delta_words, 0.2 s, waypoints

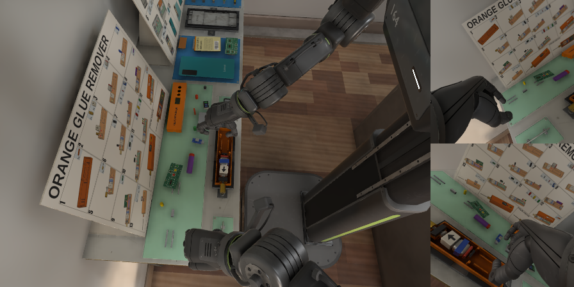R 20 637 344, 0 100 -9, -100 0 8, 27, tips 13 13 91, 13 68 92, 5 37 62, -8 34 56, -18 33 50. L -9 559 78, 1 98 21, 100 1 -6, 9, tips 12 -24 105, 13 -55 105, 6 -36 62, -8 -34 55, -18 -32 50. Base. Camera 687, 2 89 45, 100 -2 0

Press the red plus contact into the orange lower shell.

R left 67 down 18 away 121 tipaway 5 ccw 12 close 18t501511499i501486499m500500501r500500501l499500500 L away 1 tipaway 0 open 1t500500500i500501500m500500499r500500500l500500500 B500500500
